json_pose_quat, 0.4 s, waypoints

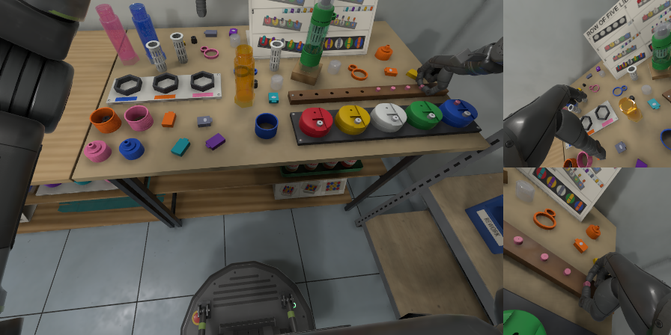R 632 -593 813, 6 0 -100, 100 0 6, 1, tips 18 34 105, 18 57 108, 7 44 69, -10 40 61, -21 39 55. L 604 26 1077, 0 0 -100, -100 0 0, 96, tips 15 12 123, 21 -106 124, 4 -106 125, -13 -107 122, -28 -104 102. Base. Camera 159 -11 1233, 50 -7 -86, -10 -99 2
{"right": {"position": [0.632, -0.593, 0.813], "rotation": [0.019, 0.708, 0.706, 0.021], "gripper": 0.001, "thumb": [0.018, 0.034, 0.105], "index": [0.018, 0.057, 0.108], "middle": [0.007, 0.044, 0.069], "ring": [-0.010, 0.040, 0.061], "little": [-0.021, 0.039, 0.055]}, "left": {"position": [0.604, 0.026, 1.077], "rotation": [0.000, -0.707, 0.707, 0.001], "gripper": 0.096, "thumb": [0.015, 0.012, 0.123], "index": [0.021, -0.106, 0.124], "middle": [0.004, -0.106, 0.125], "ring": [-0.013, -0.107, 0.122], "little": [-0.028, -0.104, 0.102]}, "base": [0.000, 0.000, 0.000]}

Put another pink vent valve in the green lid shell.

{"right": {"position": [0.632, -0.593, 0.819], "rotation": [0.022, 0.709, 0.704, 0.021], "gripper": 0.000, "thumb": [0.018, 0.036, 0.104], "index": [0.019, 0.053, 0.106], "middle": [0.007, 0.044, 0.065], "ring": [-0.010, 0.041, 0.058], "little": [-0.021, 0.040, 0.053]}, "left": {"rotation": [0.000, -0.707, 0.707, 0.002]}}
